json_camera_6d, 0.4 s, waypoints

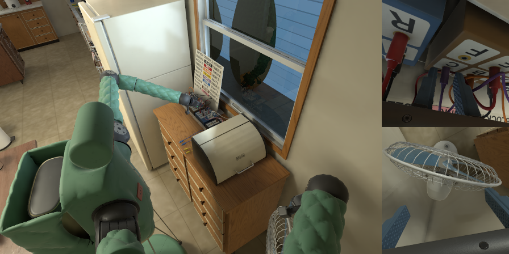R 336 307 674, 9 73 68, -29 -63 72, 110. L 73 -172 1746, 59 10 80, -69 -46 56, 24. Base. Camera 1142, -9 -73 -68
{"right": {"position": [0.336, 0.307, 0.674], "rotation": [-0.952, 0.263, -0.155, -0.292, -0.635, 0.716], "gripper": 0.110}, "left": {"position": [0.073, -0.172, 1.746], "rotation": [-0.420, 0.885, 0.202, -0.692, -0.456, 0.560], "gripper": 0.024}, "base": [0.000, 0.000, 0.000]}

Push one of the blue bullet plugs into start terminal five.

{"right": {"position": [0.336, 0.307, 0.674], "rotation": [-0.952, 0.263, -0.155, -0.292, -0.635, 0.715], "gripper": 0.110}, "left": {"position": [0.030, -0.186, 1.643], "rotation": [-0.623, 0.780, -0.062, -0.668, -0.489, 0.560], "gripper": 0.024}, "base": [0.000, 0.000, 0.000]}
